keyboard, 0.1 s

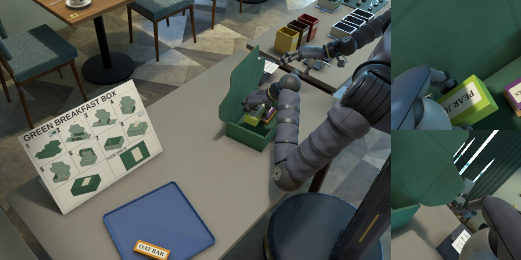R 411 923 1239, -47 88 8, -87 -48 14, 96, tips 16 -12 123, 24 105 124, 7 106 125, -10 40 66, -21 39 60. L 234 959 1010, 0 100 -1, 83 0 -55, 46, tips 16 -16 125, 24 -77 125, 6 -77 126, -10 -43 56, -22 -42 51. Base. Camera 1071, 0 72 69, 100 0 0

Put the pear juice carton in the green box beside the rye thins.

L> f7 x15
